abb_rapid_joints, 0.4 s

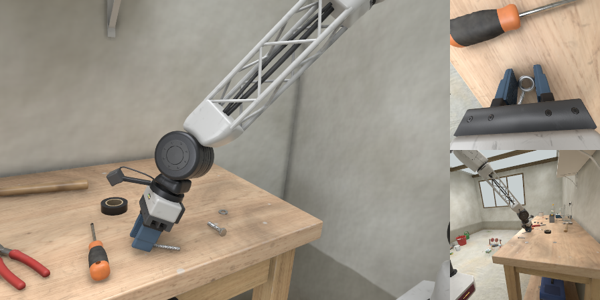R joints -55 5 27 108 26 17 139, 438 639 900, 12 41 -91, 96 -29 0, 30. Camera -131 893 1275, 76 -59 -28, -59 -80 8
MoveAbsJ [-55.0,4.8,27.4,108.0,26.1,17.4,138.5], vmax, fine, tool0;
g_MoveTo 29.6;

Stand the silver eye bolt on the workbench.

MoveAbsJ [-52.1,-0.4,27.2,109.4,29.0,24.0,127.7], vmax, fine, tool0;
g_MoveTo 0.9;
